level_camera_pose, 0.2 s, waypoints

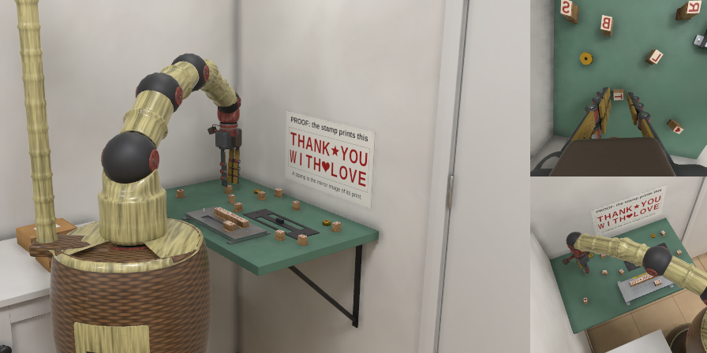R -124 671 2291, 0 100 0, -61 0 -79, 34. Camera 723, 0 28 96, 100 -1 0
R469668823500600500439500421034

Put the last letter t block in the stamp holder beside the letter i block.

R469671823500600500439500421034
